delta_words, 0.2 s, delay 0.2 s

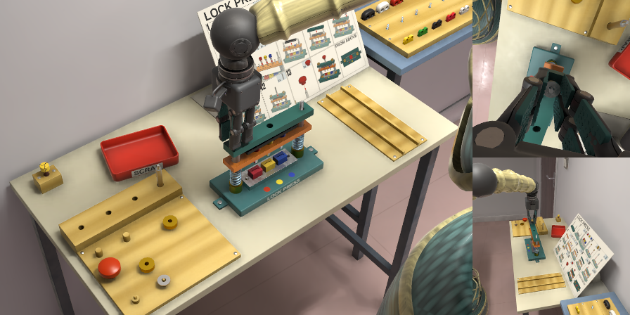R 1 936 994, 0 100 0, -61 0 79, 19. Base. Camera 1117, 0 71 70, 100 0 0

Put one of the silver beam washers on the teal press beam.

R left 1 down 12 tipaway 0 close 6 B500500500
